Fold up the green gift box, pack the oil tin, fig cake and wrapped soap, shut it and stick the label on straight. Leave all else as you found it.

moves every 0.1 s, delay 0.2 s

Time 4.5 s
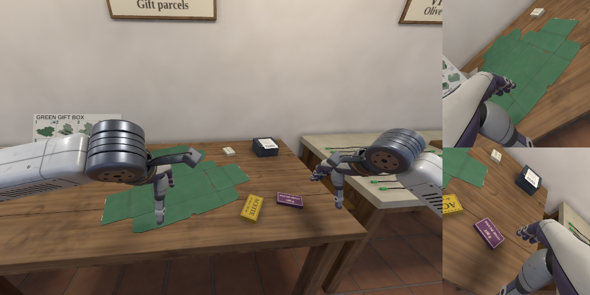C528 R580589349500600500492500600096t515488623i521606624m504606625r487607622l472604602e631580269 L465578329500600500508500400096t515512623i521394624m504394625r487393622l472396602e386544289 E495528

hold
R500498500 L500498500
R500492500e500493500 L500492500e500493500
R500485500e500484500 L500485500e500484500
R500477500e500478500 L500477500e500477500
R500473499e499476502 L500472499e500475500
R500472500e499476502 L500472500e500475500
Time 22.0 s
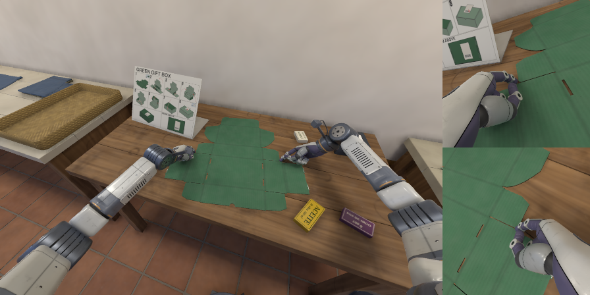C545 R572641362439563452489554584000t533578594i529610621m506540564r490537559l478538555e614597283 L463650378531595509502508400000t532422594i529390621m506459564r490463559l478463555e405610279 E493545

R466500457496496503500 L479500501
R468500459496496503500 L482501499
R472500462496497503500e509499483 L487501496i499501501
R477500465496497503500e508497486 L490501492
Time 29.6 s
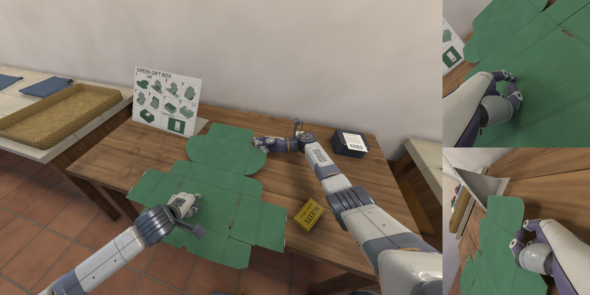C545 R536633385408511463470541586000t533578594i529609622m506540564r490537559l478538555e585606301 L472649317503600507473508404000t532422594i528386620m506459564r490463559l478463555e397623245 E493545

R500502503 Li501508503
R500503504i500500499 Li500509504
Ri500501499 Li500510504
Ri501502499 Li500511504
Ri501502499 Li500510504
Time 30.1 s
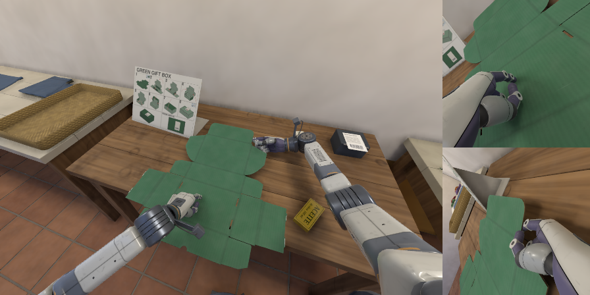C545 R536634385408510463470541586000t533578594i528608622m506540564r490537559l478538555e585605302 L472649317503600507474508404000t532422594i529386620m506459564r490463559l478463555e397623245 E493545

Li500511504
R500498501499499501500
R501485498497496505500
R501471495496492510500 Li500511504
R501463492495490513500i501499501 Li500512504
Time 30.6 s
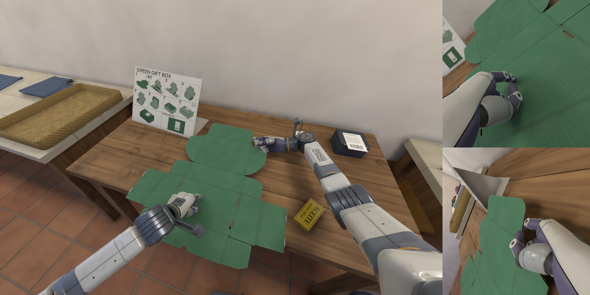C545 R536633385408509462469542585000t533578594i529611621m506540564r490537559l478538555e584605302 L472649318503600507474508404000t532422594i529387620m506459564r490463559l478463555e397623245 E493545

R500462489494489514500
R498465485493489514500i501498501
R496468481493488515500 Li500513504
R494474475493488515500i501497501 Li500513504
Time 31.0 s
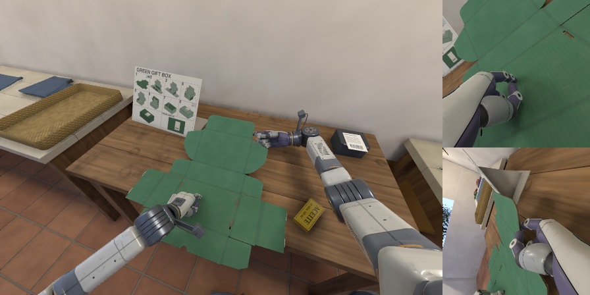C545 R537618380414491450451541577000t533578594i529612621m506540564r490537559l478538555e584602304 L472649318503600507474508404000t532422594i529388621m506459564r490463559l478463555e397623245 E493545

R492480470494489515500e502516485 Li500514504
R490487466494489514500i499496501e502521481 Li500514504
R490491465494489513500 Li500514504
R489495464494489511500i499496502 Li500515504
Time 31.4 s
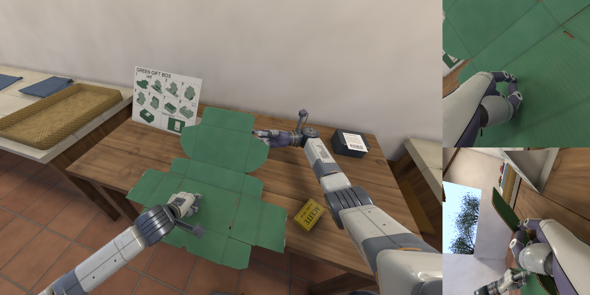C545 R535607369426470440433535565000t533578594i530612621m506540564r490537559l478538555e584606301 L472649318503600507474508404000t532422594i529388621m506459564r490463559l478463555e397623245 E493545

R488496463497489507500i499497502
R487499462501489500500 Li499515505
R487500462504489493500i498497501 Li499516505
R487506463505490490500i498499500
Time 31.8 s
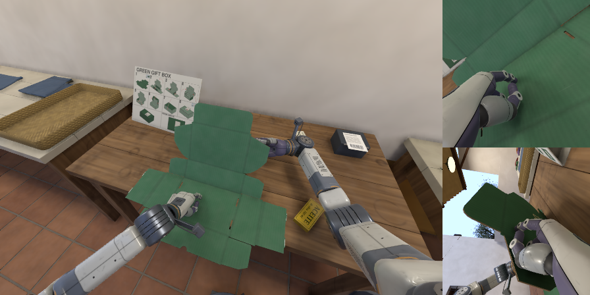C545 R531603354440458432420529553000t533578594i530609622m506540564r490537559l478538555e584614293 L472649318503600508474508404000t532422594i529389620m506459564r490463559l478463555e397623245 E493545

R487510465506490490500i498499500
R487516467506490490500 Li499517505
R488519468506490489500
R489522470506489489500i498500500
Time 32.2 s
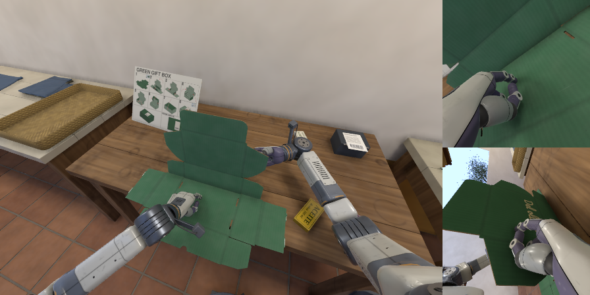C545 R526606338445471421418536544000t533578594i529609622m506540564r490537559l478538555e588618286 L472649318503600507474508404000t532422594i529389621m506459564r490463559l478463555e397623245 E493545

R488521470506488489500 Li498518505
R486519469505487489500
R486516469505487489500i498500500
R488515473505489490500 Li498519505
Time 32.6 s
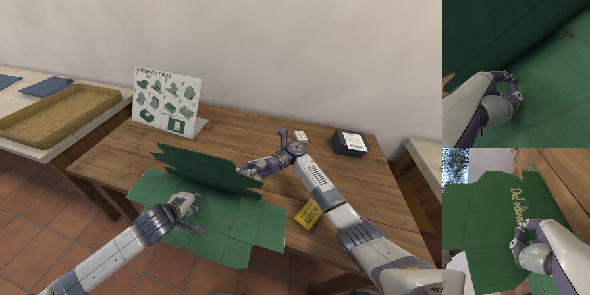C545 R521614325455485412418545535000t533578594i529609622m506540564r490537559l478538555e590619282 L472649318503600508474508404000t532422594i529389621m506459564r490463559l478463555e397623245 E493545

R491514479504491491500i499501500
R495510489502494495500
R498503499500498498500
R502495510498501500500 Li499519505
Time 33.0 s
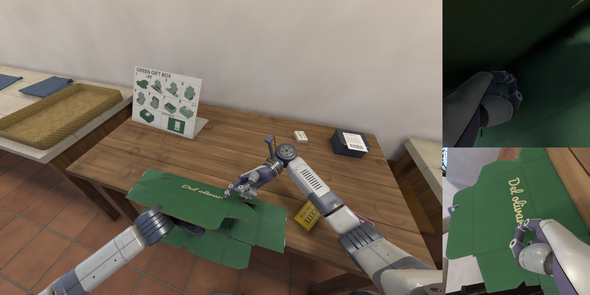C545 R517620315466496406420553527000t533578594i529610621m506540564r490537559l478538555e591619281 L472649318503600508474508404000t532422594i529389621m506459564r490463559l478463555e397623245 E493545

R507489521497504501500e503491511 Li499520505
R512487534496506503500e507483519
R516491541496507503500e505482521 Li498520506
R518498543496508503500e498487520
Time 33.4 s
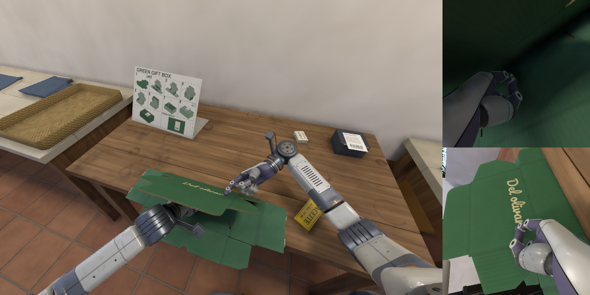C545 R519618320463494407420553528000t533578594i528610622m506540564r490537559l478538555e591618283 L472649318503600508474508404000t532422594i529389621m506459564r490463559l478463555e397623246 E493545

R519506542495508503500e493491518
R519515539495508503500i500500499
R520522535496507502500
R522526528500506497500
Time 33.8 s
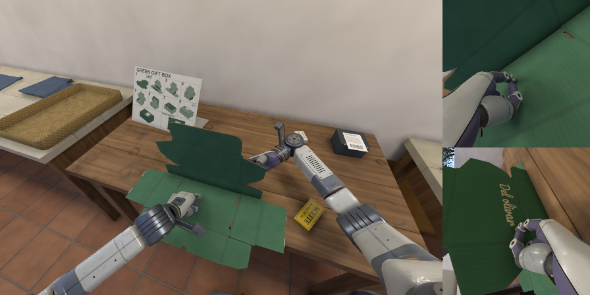C545 R527618338453486413421551534000t533578594i528610621m506540564r490537559l478538555e590611292 L472649318503600508474508404000t532422594i529389621m506459564r490463559l478463555e397623246 E493545

R524525519504505492500i501500500 Li499519505
R527523510508504487500
R528521501509503483500
R529519492511502482500 L498514497
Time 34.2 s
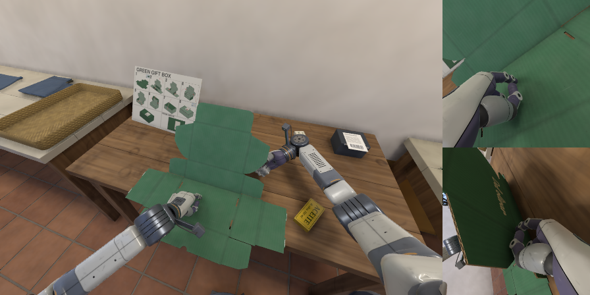C545 R536628345446493416429556542000t533578594i529610621m506540564r490537559l478538555e591608296 L472649318503600508474508404000t532422594i529390622m506459564r490463559l478463555e397623245 E493545

R529518483510503483500 Li498518504
R525515474508503488500
R518512471506502494500
R510507480 Li498519505
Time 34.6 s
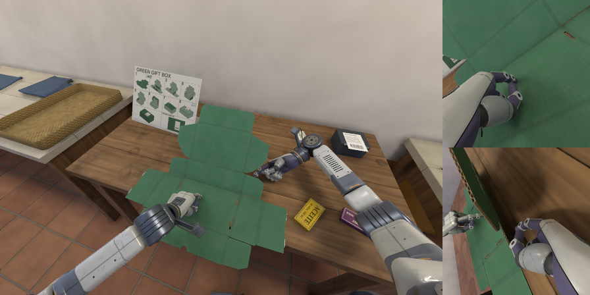C545 R547635339444517419444564552000t533578594i529610621m506540564r490537559l478538555e604606286 L472649318503600508474508404000t532422594i529389621m506459564r490463559l478463555e397623245 E493545

hold
Li499520505
R499501502
hold
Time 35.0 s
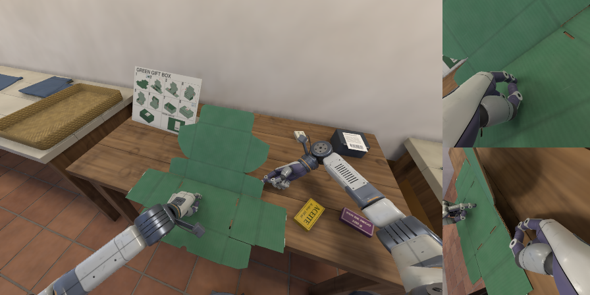C545 R549637334444520420445563554000t533578594i529610621m506540564r490537559l478538555e608607280 L472649318503600508474508404000t532422594i529389621m506459564r490463559l478463555e397623246 E493545

Li498521505
R499499499501500499500
R496492490505499496500
R492485481509499493500
R487481476511499492500
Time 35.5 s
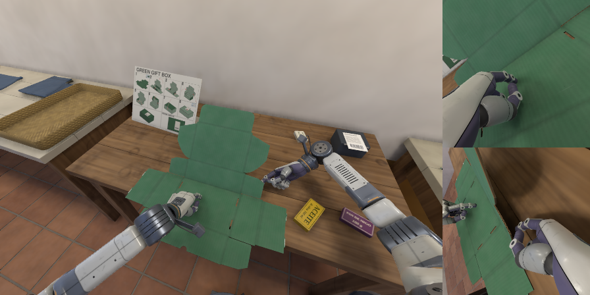C545 R549637333444521420446563555000t533578594i529610621m506540564r490537559l478538555e609607279 L472649318503600508474508404000t532422594i529390621m506459564r490463559l478463555e397623245 E493545

R483481476512499492500i500499501
R478483480512498492500 Li498521505
R473485483512498492500i500499501
R469488489511498492500i501500500
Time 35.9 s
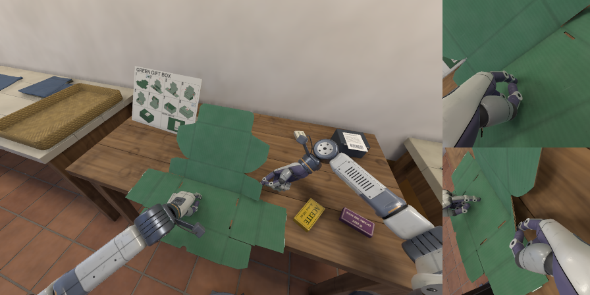C545 R544630324449540424452560564000t533578594i528610621m506540564r490537559l478538555e616603272 L472649318503600508474508404000t532422594i529390621m506459564r490463559l478463555e397623246 E493545

R467491495512499492500
R466494503512499491500
R467497509512499491500i501502499
R471501516512499491500 Li498522505
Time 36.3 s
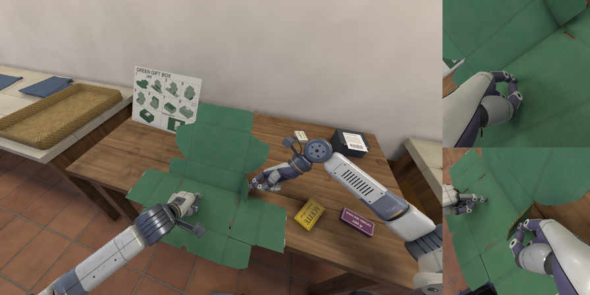C545 R532626320456557431457554572000t533578594i528608622m506540564r490537559l478538555e617601273 L472649318503600508474508404000t532422594i529390621m506459564r490463559l478463555e397623246 E493545

R475505520512499491500i501503499
R479510523512499491500
R483514523511499491500
R488518522511499491500i501502499
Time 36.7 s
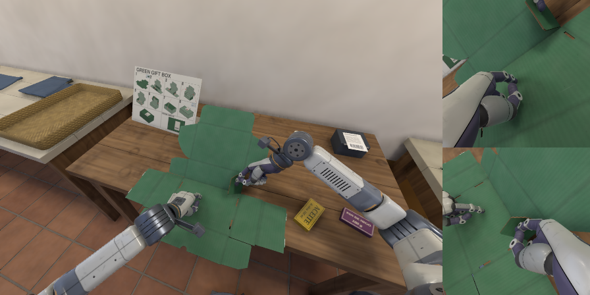C545 R521628328466575443463546581000t533578594i529610622m506540564r490537559l478538555e607604284 L472649318503600508474508404000t532422594i529390621m506459564r490463559l478463555e397623246 E493545

R492518519510499492500
R496513512507500495500
R497504504503499498500
R497494494503496498500
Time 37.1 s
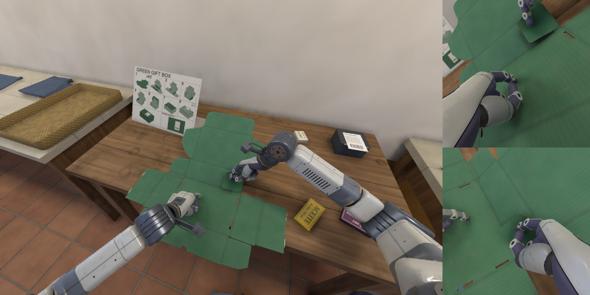C545 R518634335475584452466539586000t533578594i529610621m506540564r490537559l478538555e602606288 L472649318503600508474508404000t532422594i529390621m506459564r490463559l478463555e397623246 E493545

R494485487505493497500
R492479483506490496500
R491478483506489497500
R492483487507486499500
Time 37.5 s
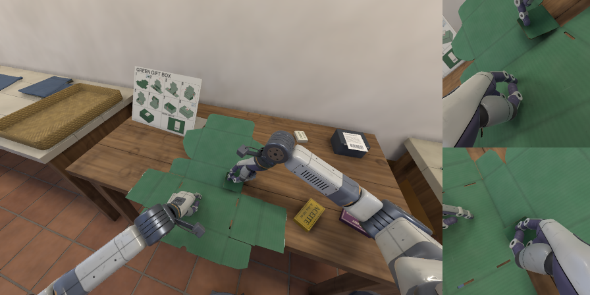C545 R516630332481588456462535586000t533578594i530611621m506540564r490537559l478538555e602605289 L472649318503600508474508404000t532422594i529390621m506459564r490463559l478463555e397623246 E493545

R493489492507484501500i499499501 L498512497i498523506
R491496496507483503500 L498506498
R488501498506482504500 L499499498493500503500
R485505500506482504500i500499500 L500491499493499501500
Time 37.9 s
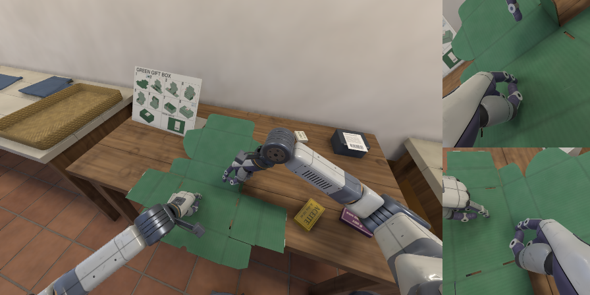C545 R514624327490592462446527580000t533578594i529611621m506540564r490537559l478538555e602603292 L472648318503600507474508404000t532422594i529390621m506459564r490463559l478463555e397623246 E493545

R484506502507481504500 L499486500494497498500i497521504
R483508503507481504500 L492482505495495493500i498512501
R482510504507481504500 L483480511497494488500i500492498
R482512505506482503500 L474482517497493484500i501485497
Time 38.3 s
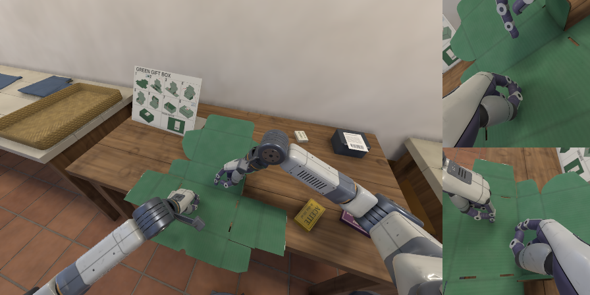C545 R507626327494595469424516563000t533578594i529610621m506540564r490537559l478538555e599604293 L472643318507600501477502403000t532423595i526412627m506459564r490463559l478463555e398622248 E493545

R482514507506481503500 L468486521497491483500i501486497
R483515508506481502500 L465489524497490483500i501489497e477484490
R484516508506481502500 L464492526496490484500i501491497e480485492
R485516509505481502500 L465494528495490485500
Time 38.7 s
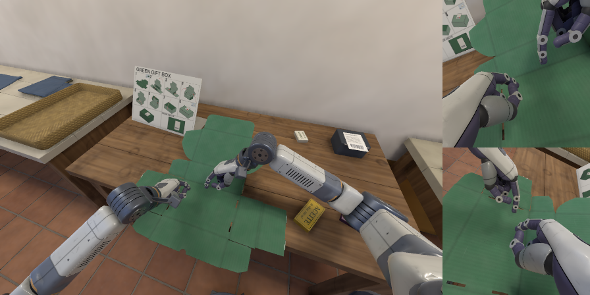C545 R501631329497597475411509545000t533578594i529610621m506540564r490537559l478538555e595605294 L463637324526597499487502401000t532422594i528398624m506459564r490463559l478463555e392619246 E493545

R486517509505480502500 L465497530494489485500
R488517509505480502500 L467500531493489485500
R490518509505482502500 L470502532492489486500
R494520507503488501500 L473504533491489486500
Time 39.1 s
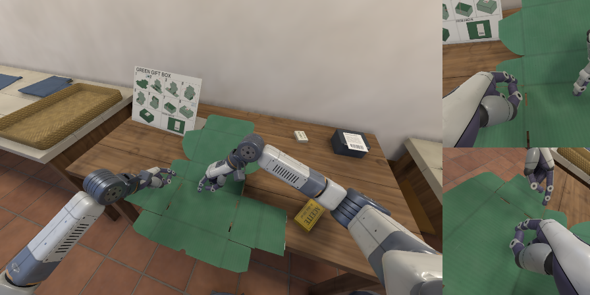C545 R496637333501598482402505520000t533578594i529610621m506540564r490537559l478538555e588606298 L450635335545589497501496400000t532422594i528390621m506459564r490463559l478463555e386614244 E493545

R497522503501494500500 L478506535490489487500
R500522501 L485508536490490487500
R500520500 L492510537489491487500
R500518500 L501512536490492488500
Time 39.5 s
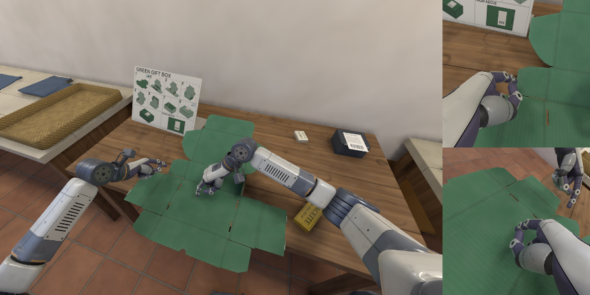C545 R493645335503599485400503506000t533578594i529610621m506540564r490537559l478538555e584608299 L440636349562578494514481403000t532422594i528390621m506459564r490463559l478463555e387613250 E493545

R501520499 L507511531491494491500
R501520498500500498500 L506508520495496495500
R499518498i497499501
Ri496498502 L498503502
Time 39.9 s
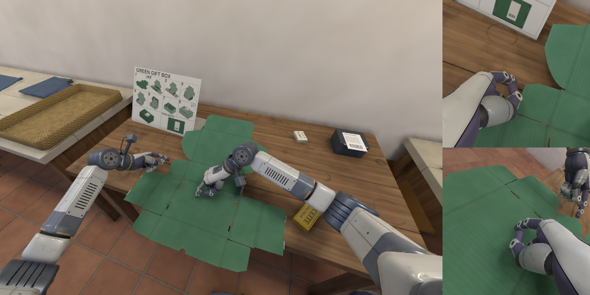C545 R493649337497599486400498506000t533578594i532613620m506540564r490537559l478538555e583610298 L441640362574566490519466408000t532422594i528390621m506459564r490463559l478463555e395614264 E493545

Ri495493504 L498501501500500500500
Ri494492504 L499501501
Ri495492504
Ri494490504
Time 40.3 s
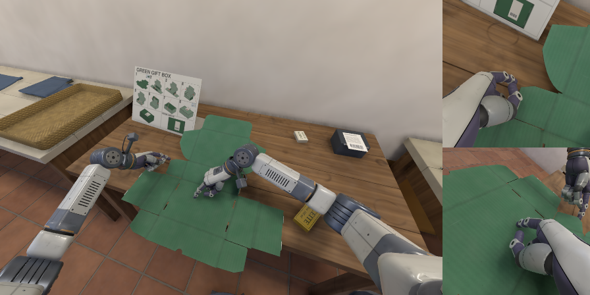C545 R492650336496599486400497505000t533578594i531619617m506540564r490537559l478538555e584610297 L442640363574566491519466408000t532422594i528390621m506459564r490463559l478463555e395614264 E493545

Ri494489505
Ri494487506 L498502502
Ri494484507 L498503503
Ri494483507
Ri494482507
Ri494481507
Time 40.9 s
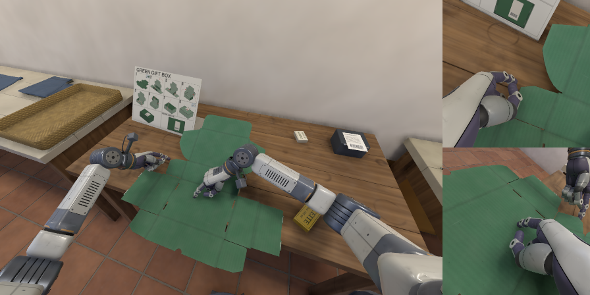C545 R492650336496599486400497505000t533578594i530619617m506540564r490537559l478538555e583610297 L441640363574566491519466408000t532422594i528390621m506459564r490463559l478463555e395614264 E493545

Ri494479507
Ri494478507 L498502500497501497500
Ri495477507 L494504499492503492500
R504513500i495475507 L492504498488505488500
Ri495474507 L495502498487505486500
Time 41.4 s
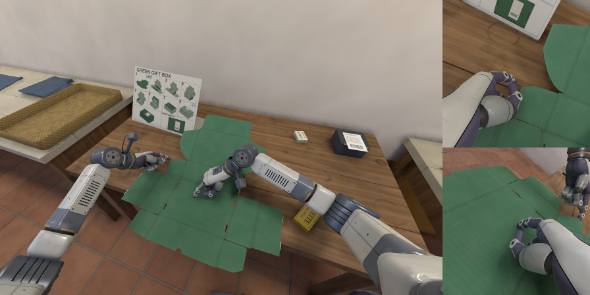C545 R492649336496599486400496505000t533578594i529617618m506540564r490537559l478538555e583611297 L441640363575565490518464408000t532422594i528390621m506459564r490463559l478463555e396614264 E493545

Ri495474507 L500500499487505485500
Ri495473507 L503499499487505486500
Ri495473507 L505495497488504486500
Ri495472507 L506491493491501487500
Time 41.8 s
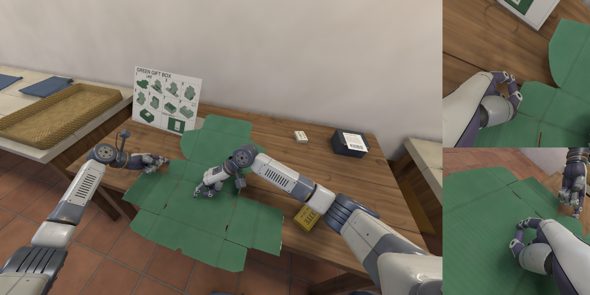C545 R492649336495599486400496505000t533578594i529615619m506540564r490537559l478538555e584611297 L440640361585545473503446416000t532422594i528390621m506459564r490463559l478463555e398612271 E493545

Ri495472507 L504487488495498488500
Ri494471507 L502483483497497490500
Ri495473507 L503480480498496490500
Ri495473507 L507480478498495490500
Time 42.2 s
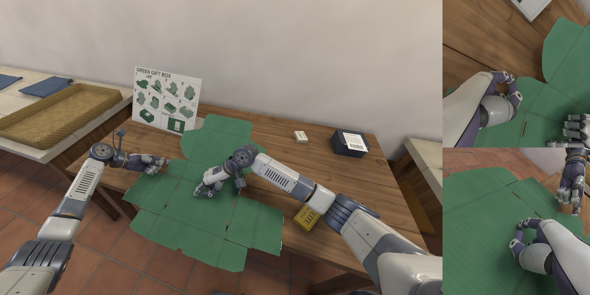C545 R492649336495599486400496505000t533578594i529614619m506540564r490537559l478538555e583611297 L442636357590529469493438422000t532422594i528389621m506459564r490463559l478463555e399613271 E493545

Ri495472507 L513484479499495489500i501502501
Ri495471507 L519488480499495489500
Ri495470507 L525492484498495491500i501503501
Ri495469507 L532495488497494496500
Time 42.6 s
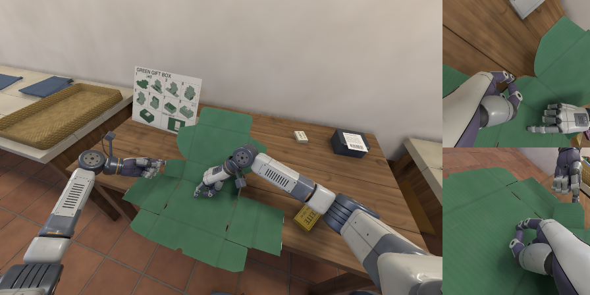C545 R492649336495599486400496505000t533578594i529613620m506540564r490537559l478538555e584611297 L445627349595516474489437423000t532422594i528388621m506459564r490463559l478463555e397617260 E493545

L536498494496492501500i500503501
L538503499496491504500
L537509504496491505500i500501500
L534515507496491506500
